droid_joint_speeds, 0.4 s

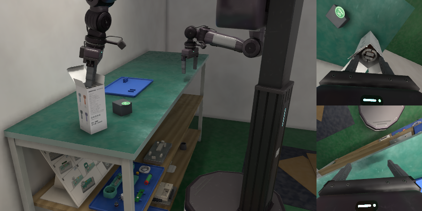R joints -6 -6 1 107 -30 -102 28, 410 -167 61, 0 0 -100, 0 100 0, 110. L joints 59 104 -76 101 -63 -4 129, 347 589 187, 16 14 -98, -65 76 0, 60. Torso joints 819. Base. Camera -417 1181 473, 57 -73 -38, -79 -62 0

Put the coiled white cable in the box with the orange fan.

[0.00, 0.00, 0.00, 0.00, 0.00, 0.00, 0.00, 0.00, 0.00, 0.00, 0.01, 0.00, -0.01, 0.00, 0.00, 0.51, 0.000, 0.000, 0.000, 0.000]
